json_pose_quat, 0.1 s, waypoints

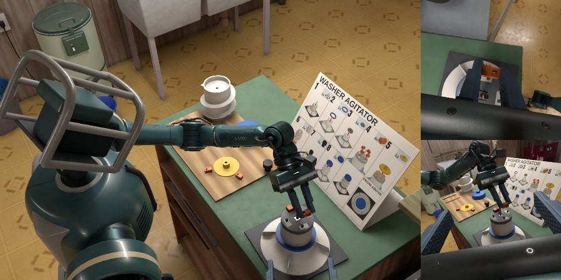R 415 -276 337, 36 93 -6, 93 -36 11, 110. L 530 -74 212, 10 -66 -75, -99 -15 0, 23. Base. Camera 164 -701 1202, 15 69 -71, 95 -29 -8
{"right": {"position": [0.415, -0.276, 0.337], "rotation": [0.354, -0.580, -0.443, -0.585], "gripper": 0.110}, "left": {"position": [0.530, -0.074, 0.212], "rotation": [0.234, 0.708, -0.609, 0.269], "gripper": 0.023}, "base": [0.000, 0.000, 0.000]}

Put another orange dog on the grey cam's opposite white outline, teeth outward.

{"right": {"position": [0.415, -0.275, 0.336]}, "left": {"position": [0.530, -0.074, 0.179], "rotation": [0.232, 0.712, -0.604, 0.273], "gripper": 0.020}}
